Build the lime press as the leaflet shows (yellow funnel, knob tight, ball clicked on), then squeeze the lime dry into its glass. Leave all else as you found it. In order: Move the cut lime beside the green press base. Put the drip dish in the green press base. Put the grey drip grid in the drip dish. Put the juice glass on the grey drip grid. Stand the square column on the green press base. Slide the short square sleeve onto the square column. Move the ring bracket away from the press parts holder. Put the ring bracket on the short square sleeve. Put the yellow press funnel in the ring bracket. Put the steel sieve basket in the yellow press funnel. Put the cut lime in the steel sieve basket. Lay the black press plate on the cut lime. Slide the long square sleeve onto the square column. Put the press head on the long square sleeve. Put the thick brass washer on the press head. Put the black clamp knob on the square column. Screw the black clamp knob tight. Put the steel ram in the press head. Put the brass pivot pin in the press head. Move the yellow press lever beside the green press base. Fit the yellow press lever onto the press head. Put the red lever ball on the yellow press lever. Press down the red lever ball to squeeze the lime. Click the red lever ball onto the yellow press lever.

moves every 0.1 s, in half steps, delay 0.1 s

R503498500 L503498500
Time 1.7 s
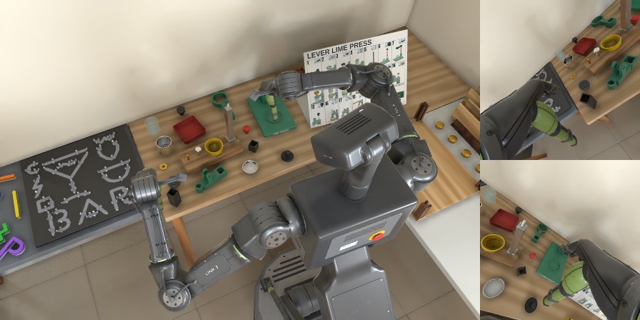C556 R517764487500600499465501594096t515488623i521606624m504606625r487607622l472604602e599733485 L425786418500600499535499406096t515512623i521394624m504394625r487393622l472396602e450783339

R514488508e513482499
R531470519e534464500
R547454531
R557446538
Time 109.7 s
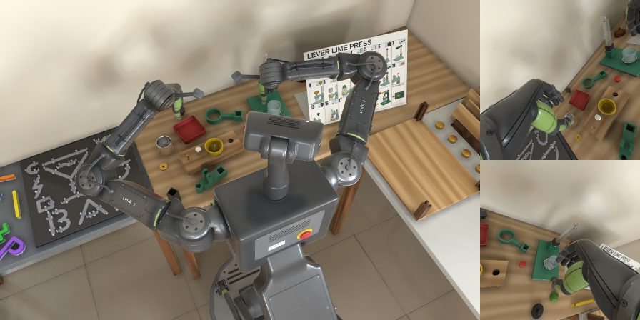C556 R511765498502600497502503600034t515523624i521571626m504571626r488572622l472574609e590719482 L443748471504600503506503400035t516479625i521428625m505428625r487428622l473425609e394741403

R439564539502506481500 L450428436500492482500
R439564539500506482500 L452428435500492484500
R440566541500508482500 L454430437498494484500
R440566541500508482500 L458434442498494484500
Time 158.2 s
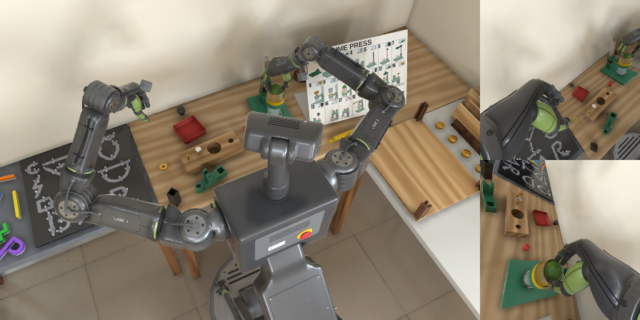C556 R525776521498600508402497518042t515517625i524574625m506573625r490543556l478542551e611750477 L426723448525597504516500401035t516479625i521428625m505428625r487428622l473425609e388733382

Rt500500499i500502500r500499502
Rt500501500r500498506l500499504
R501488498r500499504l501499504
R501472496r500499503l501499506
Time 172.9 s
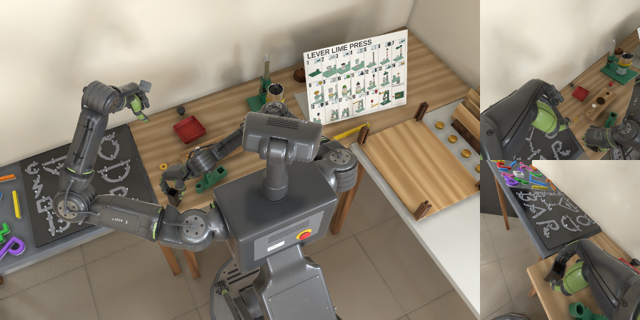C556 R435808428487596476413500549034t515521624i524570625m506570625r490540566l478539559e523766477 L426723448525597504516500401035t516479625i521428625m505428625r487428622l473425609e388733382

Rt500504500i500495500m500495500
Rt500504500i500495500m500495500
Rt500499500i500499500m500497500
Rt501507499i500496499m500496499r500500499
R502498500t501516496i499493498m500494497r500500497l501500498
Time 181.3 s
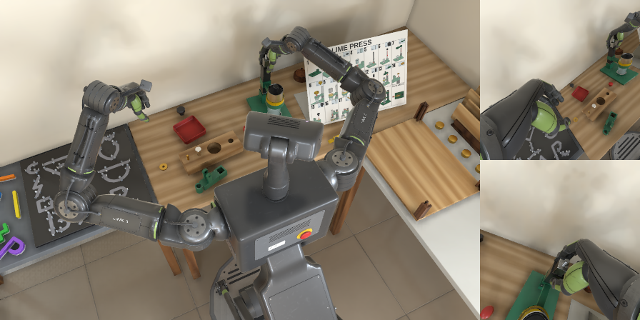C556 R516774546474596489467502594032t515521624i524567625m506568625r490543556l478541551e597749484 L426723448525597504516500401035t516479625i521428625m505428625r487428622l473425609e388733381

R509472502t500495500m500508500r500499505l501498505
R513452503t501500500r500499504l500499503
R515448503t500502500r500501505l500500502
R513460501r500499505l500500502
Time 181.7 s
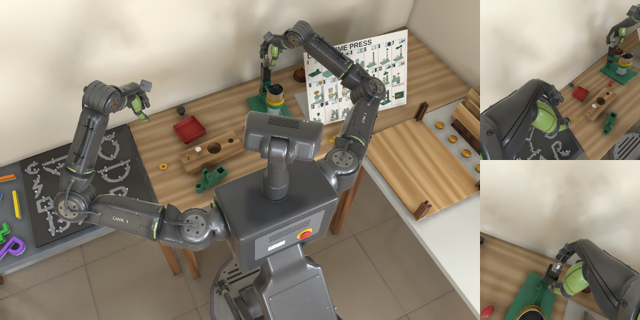C556 R518768547474596490467501595048t515515624i524578625m506578626r490541561l478539555e597747485 L426723448525597504516500401035t516479625i521428625m505428625r487428622l473425609e388733381

R506476499t500501500
Rr500500502
Rr500500501l501500502
R502498500
hold
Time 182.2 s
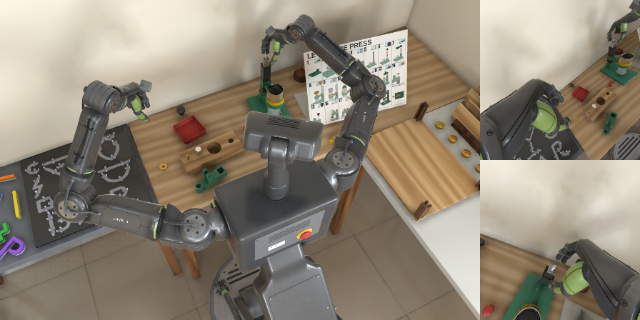C556 R519764547474596489467502595047t515516624i524578625m506578626r490540566l479539558e596745485 L426723448525597504516500401035t516479625i521428625m505428625r487428622l473425609e388733381

Rt500497501i500504501m500501500r500500501
Rt500489501i499513502m500508501r500498512l500499504
Rt500479500i498518501m499518501r498508538l500500526
Rt500477498i497522498m498524500r497539553l497523546
Rt500483498i498515497m498520499r495565541l492558540
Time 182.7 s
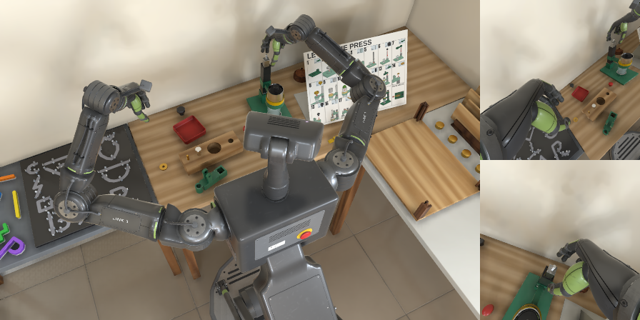C556 R519764547474596489467502595068t515505626i523591627m506586627r490538581l479536566e596745485 L426723448525597504516500401035t516479625i521428625m505428625r487428622l473425609e388733381

Rt500491498r498551519l492564517
Rr501532501l496542497
Rr502512498l500516494
R499492496t500505501i500495501m500494499r501498498l501491504
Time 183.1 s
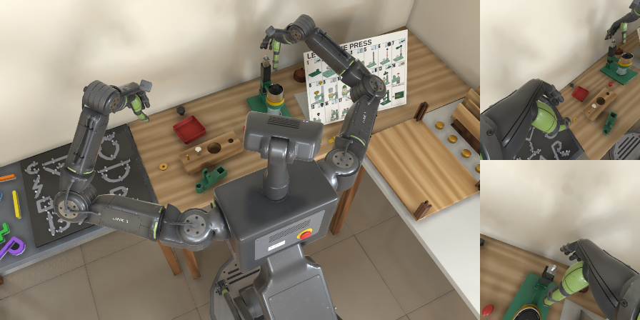C556 R519764547474596489467502595096t515488623i521606624m504606626r486600623l471600605e596745485 L426723448525597504516500401035t516479625i521428625m505428625r487428622l473425609e388733381

R498464492t500511501i500488501m500488499r500491499l500489505
R494434483501498498500t500515501i500486501m500488500r500490499
R478430460504496491500t500513500i500488500m500487500r500489500l500494502
R462440433507494488500t500512500i500489500m500488500r500488500l500495501
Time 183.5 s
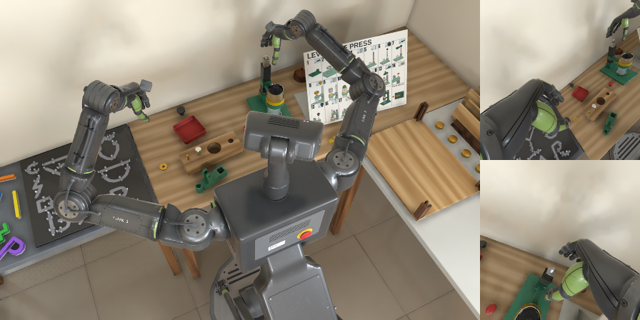C556 R519757546475596490467501594081t515498624i521594626m504596625r488596622l472591609e595742485 L426723448525597504516500401035t516479625i521428625m505428625r487428622l473425609e388733381

R449464415509492486500t500505500i500497500m500497500r500492500l500498500e484470502
R445486408510490483500t500504500i500497500m500496500l500498500
R445496406510490483500t500506500i500498500r500498500
R445498406508490484500t501515499i500493500m500495500r500499500
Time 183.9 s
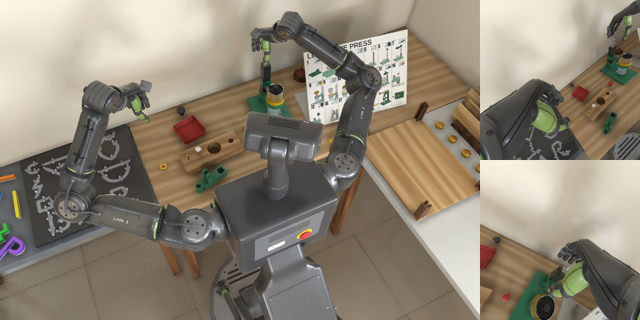C556 R509748529486599495461499592063t515508624i521586626m504587625r488585621l472587609e590736486 L426723448525597504516500401035t516479625i521428625m505428625r487428622l473425609e388733382

R445498406508490484500t500504500i500498500m500499500
R445498406510492483500t500496500m500499500
R444498404510492481500
R445498406508490482500e428458501
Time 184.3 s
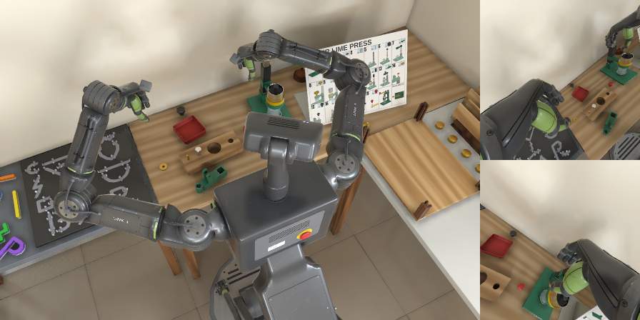C556 R497748509499600503455497589053t515515624i521582626m504584625r488584621l472586610e580731488 L426723448525597504516500401035t516479625i521428625m505428625r487428622l473425609e388733382

R445498406508490484500e431434487
R445498406511490485500e430420475
R447502406510490483500e424422467
R447508406508490484500e421420455
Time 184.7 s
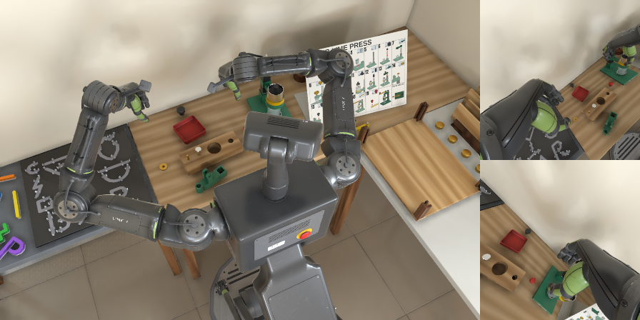C556 R485748488512599511448496585057t515511624i521583626m504583625r488584621l472586610e564717486 L426723448525597504516500401035t516479625i521428625m505428625r487428622l473425609e388733381

R448522410509492486500e417434452
R452536417509492486500e410466460
R458556426507492486500e411498470
R464572436505494488500e416516477
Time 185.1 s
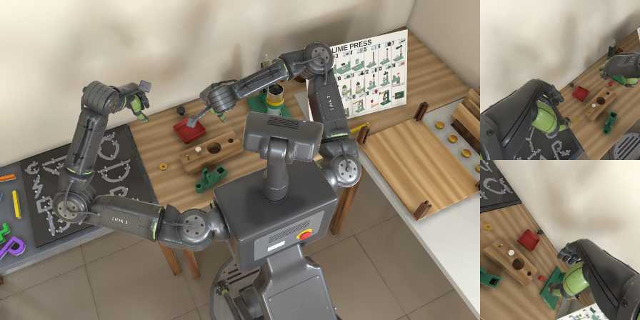C556 R473753469523595520442497582057t515511624i521583626m504583625r488584621l472586610e545704476 L426723448525597504516500401035t516479625i521428625m505428625r487428622l473425609e388733381

R472584449504496493500e424526481
R476592458504496493500e430544490
R479594464503496493500e432556491
R482596465503496495500e435570495
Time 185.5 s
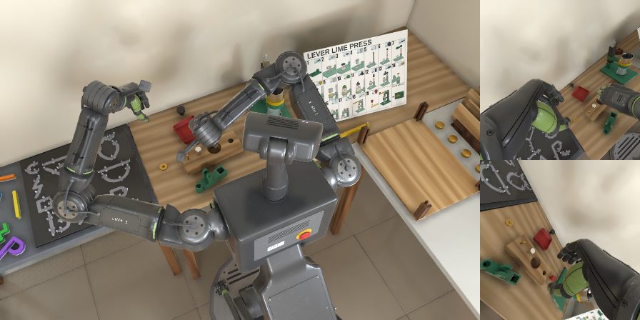C556 R466772457529592525439498579057t515511624i521583626m504583625r488584621l472586610e528710472 L426723448525597504516500401035t516479625i521428625m505428625r487428622l473425609e388733382

R482596467503496495500e438596498
R482598467503496495500e441616495
R482594469505496495500e450620489
R485586471505498495500e461616484
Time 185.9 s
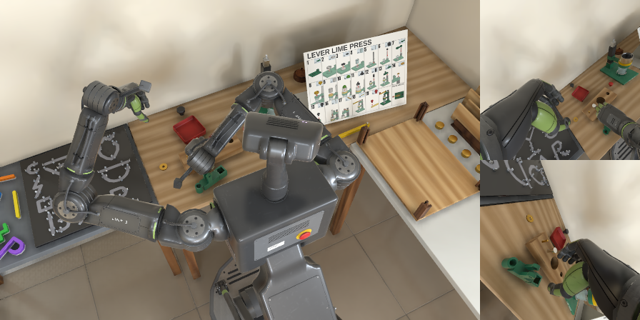C556 R462793450533590528436499577057t515511624i521583626m504583625r488584621l472586610e514730471 L426723448525597504516500401035t516479625i521428625m505428625r487428622l473425609e388733382

R490566476503498497500e476596485 Le500500500
R494542483e487566487
R498520492500498500500e494530493
Re497508497
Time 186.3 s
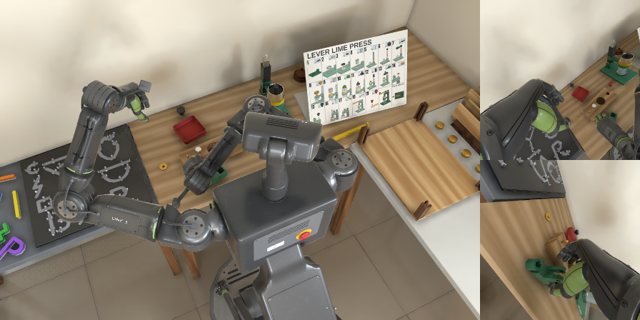C556 R459808444535589531435499576057t515511624i521583626m504583625r488584621l472586610e509750468 L426723448525597504516500401035t516479625i521428625m505428625r487428622l473425609e388733382

hold
hold
hold
hold
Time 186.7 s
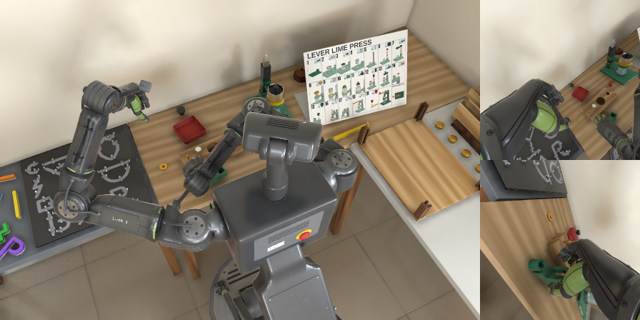C556 R459809444535589531435499576057t515511624i521583626m504583625r488584621l472586610e508752468 L426723448525597504516500401035t516479625i521428625m505428625r487428622l473425609e388733382

hold
hold
R504498501
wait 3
R509508504t500505500i500495500m500495500r500495500l500496500e507522504
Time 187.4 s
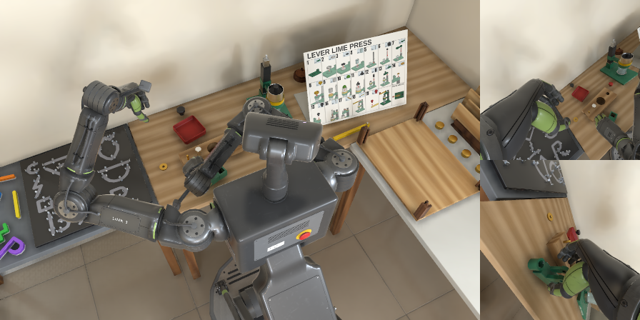C556 R459809445535589531435499576057t515511624i521583626m504583625r488584621l472586610e509751468 L426723448525597504516500401035t516479625i521428625m505428625r487428622l473425609e388733382

R516520508498500499500e517544510
R519526510t500505500i500495500m500495500r500495500e519548510
R517526510498500500500t500504500i500495500m500495500r500495500l500497500e518544508
R514524509t500504500i500495500m500495500r500495500l500496500e515536505
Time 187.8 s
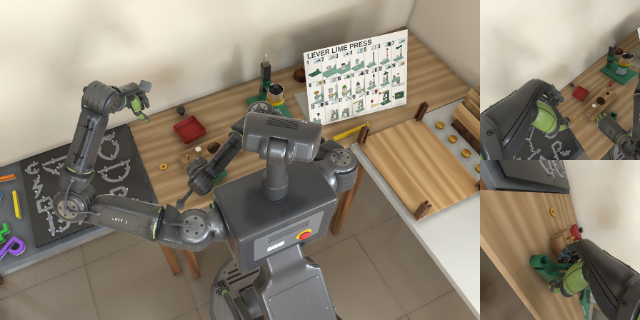C556 R462814446535589529435501576047t515515624i521578626m504578625r488579621l472582610e512759470 L426723448525597504516500401035t516479625i521428625m505428625r487428622l473425609e388733382

R512520507t500504500i500494500m500495500r500495500e513528503
R509516504t500504500i500494500m500495500r500495500l500497500e508522500
R509512502t500504500i500494500m500495500r500495500l500496500e506518501
R506506501t500504500i500494500m500495500r500495500
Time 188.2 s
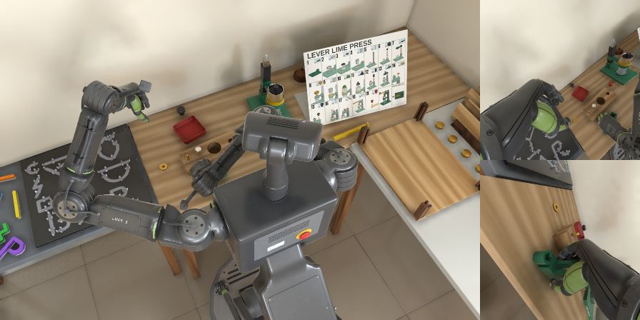C556 R464818448535589529435501576036t515520624i521570626m504572625r488572622l472577610e515765471 L426723448525597504516500401035t516479625i521428625m505428625r487428622l473425609e388733382

Rt500504500i500499500m500495500r500495500l500496500
Rt500504500m500501500r500495500l500496500
Rt500501500i500497500m499500500r500493500l500494500
R502498500t501511498i500491498m500497499l500491500
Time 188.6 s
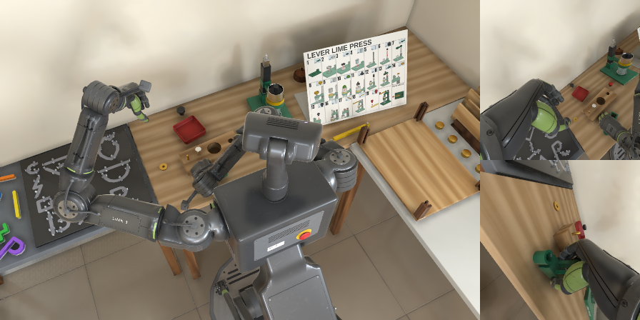C556 R464819448535589529435501576031t515523625i521569626m504569625r488566622l472572610e516766471 L426723448525597504516500401035t516479625i521428625m505428625r487428622l473425609e388733382

Rt502522494i499485496m500493498
Rt503531489i499482494m501491497r500496499
Rm500493497r500496499
Rt502530489i500481494m500491497r500495498l501498500
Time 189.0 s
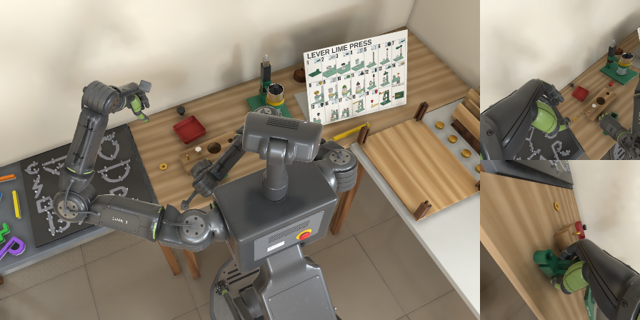C556 R464819448535589529435501576026t516525624i521567626m504567625r487563622l472564610e516766471 L426723448525597504516500401035t516479625i521428625m505428625r487428622l473425609e388733382

hold
R502492500
R504468499e492468502
R507440503500498500500e494440510
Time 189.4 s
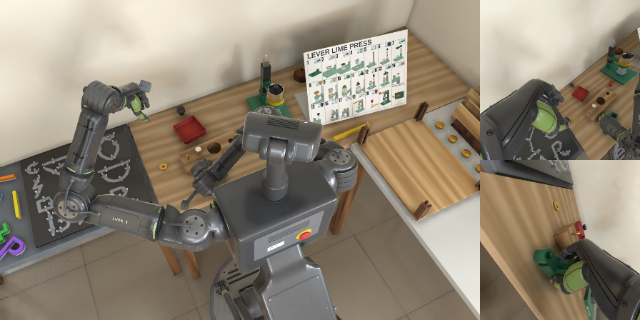C556 R464818448535589529435501576026t517526624i522567626m504567625r487562621l473562610e516766471 L426723448525597504516500401035t516479625i521428625m505428625r487428622l473425609e388733382

R520428524500490500500e521434530
R539428550500480500500e560436552
R551432568500472500500e588430561
R554436573500468500500e608434559
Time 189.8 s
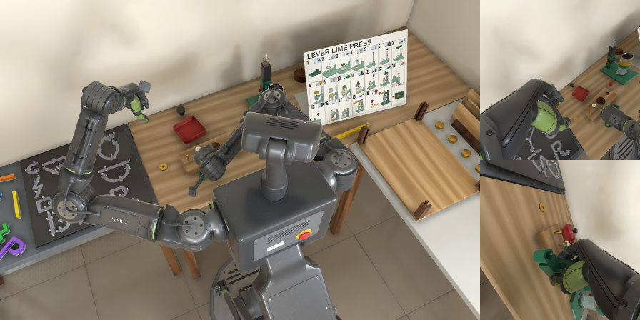C556 R469804456532589533427501568026t517526624i522567626m504567625r487562621l473562610e522753478 L426723448526597504516500401035t516479625i521428625m505428625r487428622l473425609e388733382

R554436572500468500500e618446548
R554438572500470500500t499529489r501496499e628458537
R556438571500470500500e637462525
R556438573502470501500e645468513
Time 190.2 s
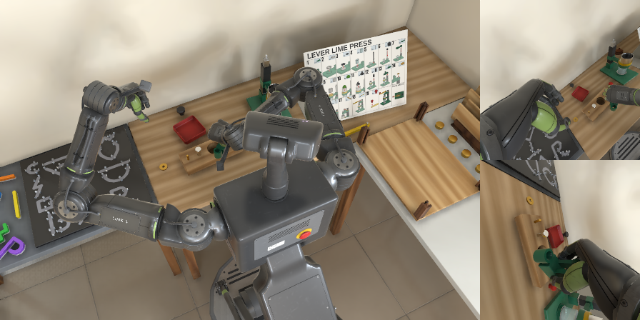C556 R481791473523589539413501549026t517526624i522567626m504567625r487562622l473562610e548741489 L426723448525597504516500401035t516479625i521428625m505428625r487428622l473425609e388733382

R556438573502468501500e641478497
R556438573500468500500e636488486
R556438573500470500500e622490475
R557438575502470500500e608492468
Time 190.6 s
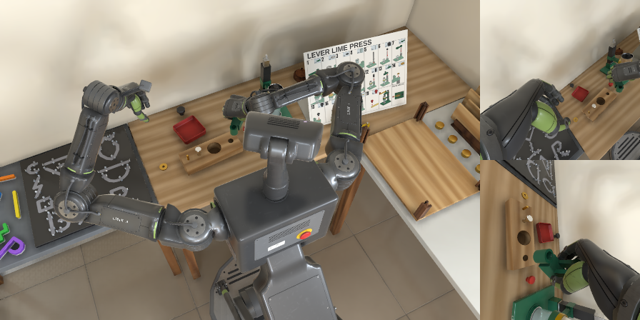C556 R492778489512589543404500526026t516526624i522567626m504567625r488563622l473562610e579736489 L426723448525597504516500401035t516479625i521428625m505428625r487428622l473425609e388733382

R554438573502468500500e591496466
R554438573500468500500
R556438573500468500500
R556440573502468500500
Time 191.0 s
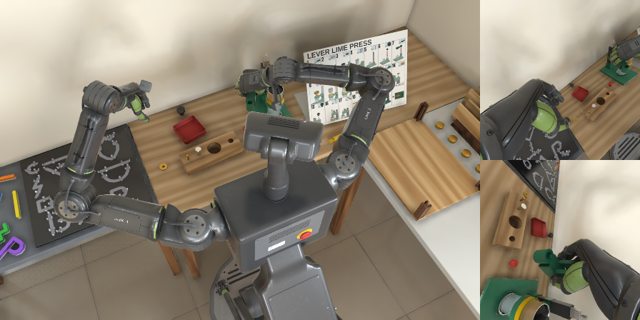C556 R504765506501589545400500503026t516526624i522567626m504567625r488563622l473562610e600735482 L426723448525597504516500401035t516479625i521428625m505428625r487428622l473425609e388733382

R554440573502468500500
R554440573502468500500
R553442570502468500500
R548450563502472500500
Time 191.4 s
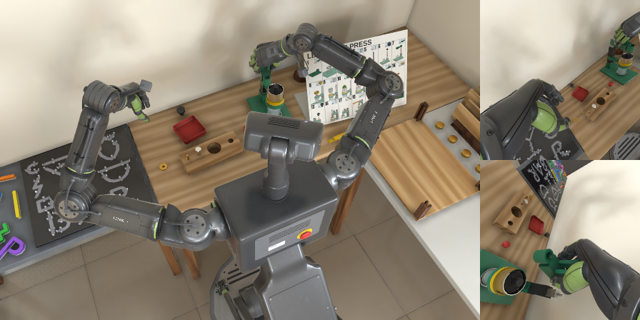C556 R515753523490589544402499479026t516526624i522567626m504567625r488563622l473562610e606736479 L426723448525597504516500401035t516479625i521428625m505428625r487428622l473425609e388733382

R533478544502480500500
R516506523502488500500
R506510507
hold
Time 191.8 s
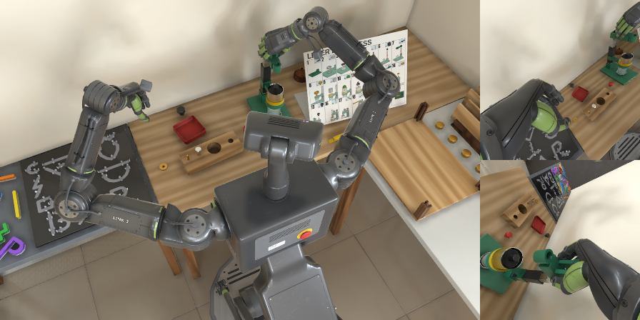C556 R521751532484589543406499466026t516526624i522567626m504567625r488563622l473562610e604737480 L426723448525597504516500401035t516479625i521428625m505428625r487428622l473425609e388733382

hold
Rt499529489r501494498
hold
hold
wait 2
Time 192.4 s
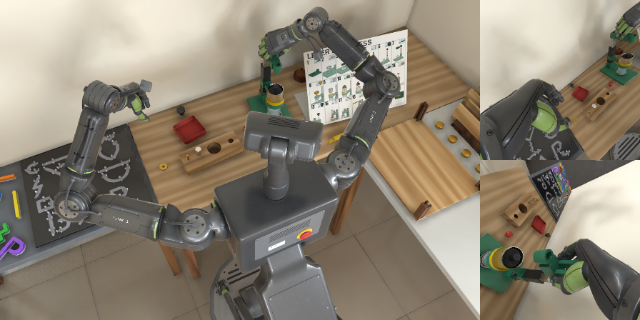C556 R521751532484589543406499467026t516525624i522566626m504567625r488563622l473562610e604737480 L426723448525597504516500401035t516479625i521428625m505428625r487428622l473425609e388733382

R499496494
hold
hold
hold
R500506498e500496500
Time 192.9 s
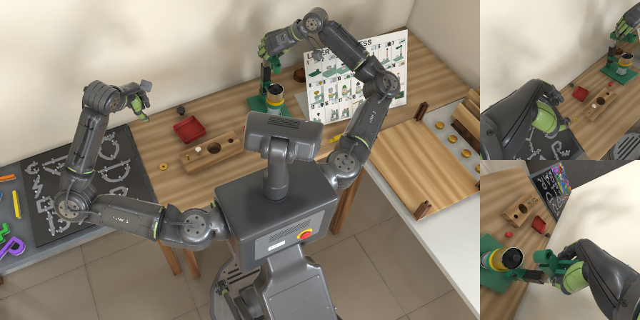C556 R521751532484589543406499467026t516525624i522566626m504567625r488563622l473562610e604737480 L426723448525597504516500401035t516479625i521428625m505428625r487428622l473425609e388733382

R500518498498498500500e502502500
R500524498498496500500e504510499
R500524498
R500518498500498500500
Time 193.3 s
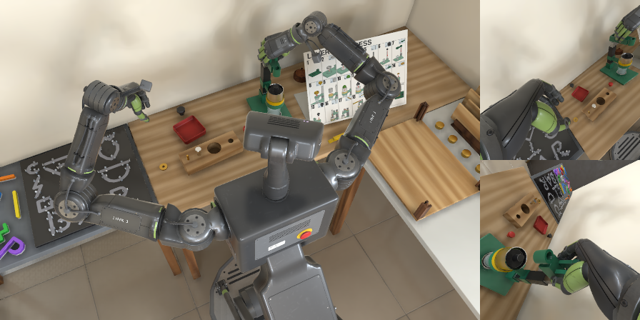C556 R521756532483589542406499465026t516525624i522566626m504567625r488563622l473562610e605738480 L426723448525597504516500401035t516479625i521428625m505428625r487428622l473425609e388733382

R499514496
R499508496
R501506498498500500500
R501502498
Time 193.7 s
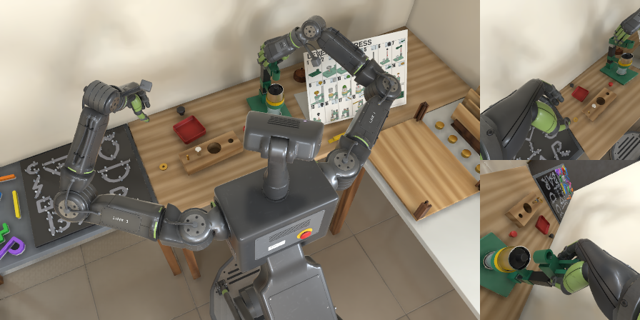C556 R520760532483589541407499464026t516525624i522566626m504567625r488562622l473562610e605740480 L426723448525597504516500401035t516479625i521428625m505428625r487428622l473425609e388733382

R500498498500500500500
R499496496
hold
hold
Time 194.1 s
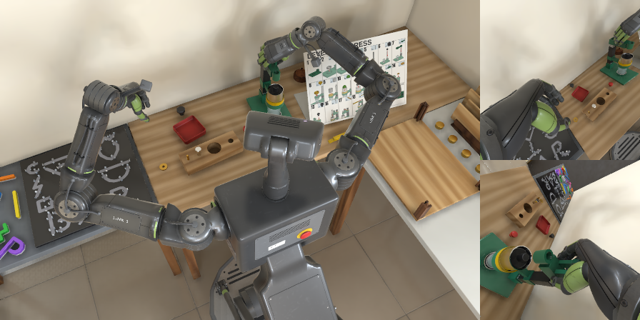C556 R520760532483590541407498465026t516525624i522566626m504567625r488562622l473562610e605740480 L426723448525597504516500401035t516479625i521428625m505428625r487428622l473425609e388733382

R501502498
R500510498498500499500
R500514498
R499514496
R501510496
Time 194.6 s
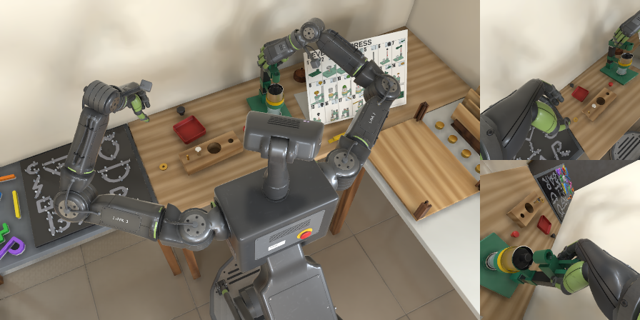C556 R520763532484590540406499465026t516525624i522566626m504567625r488562622l473562610e605741480 L426723448525597504516500401035t516479625i521428625m505428625r487428622l473425609e388733382

R501506498498500500500
hold
R499498496
hold
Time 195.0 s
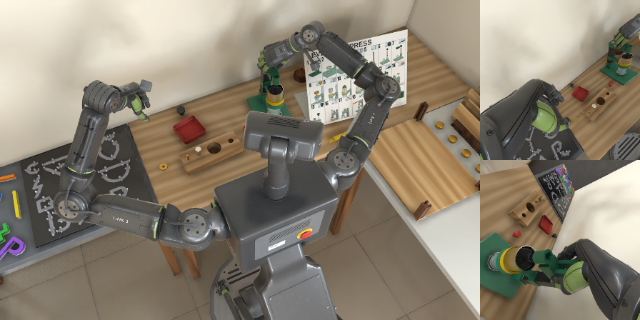C556 R520765532483590539406498465026t515525624i522566626m504567625r488563622l473562610e606742480 L426723448525597504516500401035t516479625i521428625m505428625r487428622l473425609e388733382

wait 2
Rt500516496i499490497m500496499r500497499
Rt501500500i500499500m500499500r500499500
Rt500498500i500502500m500502500r500502500l500502500
Rt500496500i500504500m500504500r500505500l500505500
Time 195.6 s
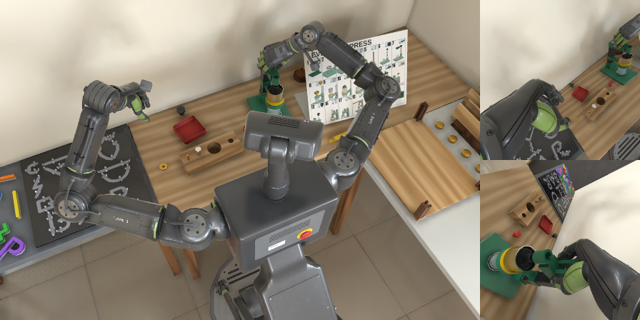C556 R520766532484590539406498465028t516524624i522567626m504567625r488562622l473562610e606742480 L426723448525597504516500401035t516479625i521428625m505428625r487428622l473425609e388733382

Rt499492499i500511499m500511499r500515500l501513500
R501494496t499491500i500511500m500510500l500513500
R505474488t499495500i499507500r500510500l500512499
R509456479t500499500m500502500
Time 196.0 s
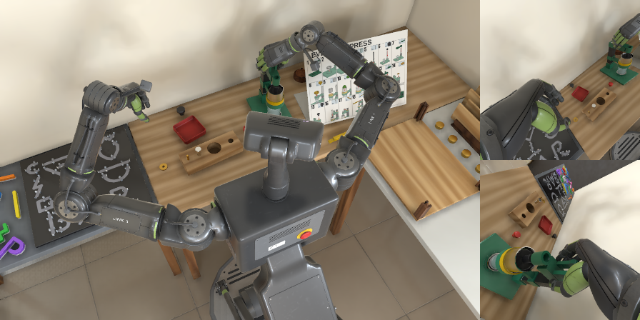C556 R520765532483591539407498465045t515516624i522576626m504576625r488574622l473574610e606742480 L426723448525597504516500401035t516479625i521428625m505428625r487428622l473425609e388733382

R509454477
R508462482t500501500
R504478489
R501492496
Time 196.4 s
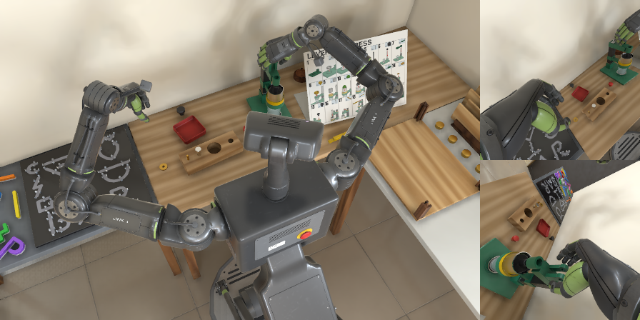C556 R522756528483590539406498465048t515515624i521578626m504578625r488578622l473580609e607739479 L426723448525597504516500401035t516479625i521428625m505428625r487428622l473425609e388733382

hold
hold
hold
Rt500498501i500504501m500495498r500499500
Rt500489502i498513501m501483489r500486494l501494500
